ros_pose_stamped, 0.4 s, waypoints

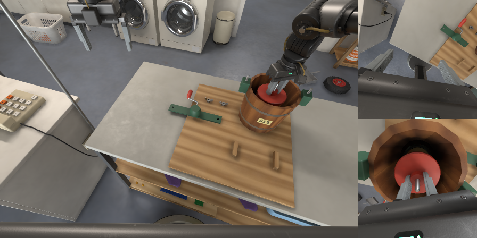R 621 -367 190, 0 0 -100, -22 98 0, 29. L 594 212 395, 0 0 -100, 0 -100 0, 110. Camera 123 1 688, 58 1 -81, 1 -100 0
right_pose: {position: {x: 0.6214, y: -0.3673, z: 0.1899}, orientation: {x: -0.109, y: 0.994, z: -0.002, w: 0.002}}
right_gripper: {position: 0.0289}
left_pose: {position: {x: 0.5941, y: 0.2116, z: 0.3954}, orientation: {x: 1.000, y: 0.000, z: -0.001, w: 0.000}}
left_gripper: {position: 0.1100}

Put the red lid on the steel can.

right_pose: {position: {x: 0.6214, y: -0.3672, z: 0.1858}, orientation: {x: -0.109, y: 0.994, z: -0.002, w: -0.001}}
right_gripper: {position: 0.0001}
left_pose: {position: {x: 0.5934, y: 0.2113, z: 0.3948}, orientation: {x: 1.000, y: 0.000, z: -0.001, w: 0.000}}
